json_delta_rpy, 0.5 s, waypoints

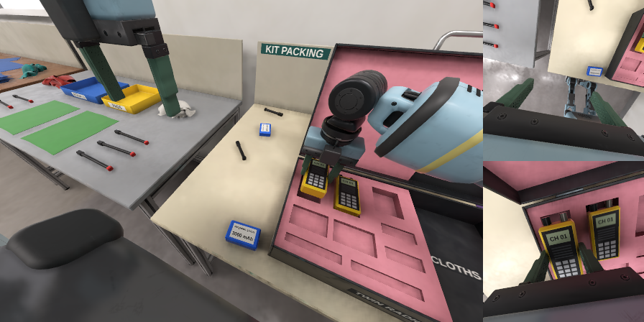R 548 -29 103, 1 0 -100, 0 -100 0, 55. L 366 276 321, 0 0 -100, 0 -100 0, 110. Base. Head 25 44. Camera 210 34 426, 65 30 -70, 42 -91 0

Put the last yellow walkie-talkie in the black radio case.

{"right": {"position": {"x": -2.5, "y": 2.9, "z": -9.9}, "rotation": {"roll": 0.5, "pitch": 0.2, "yaw": 0.5}, "grip": 0.41}, "left": {"position": {"x": -0.2, "y": 0.0, "z": 0.0}}, "base": {"forward": 0.0, "left": -0.1, "turn_left": 0.0}}
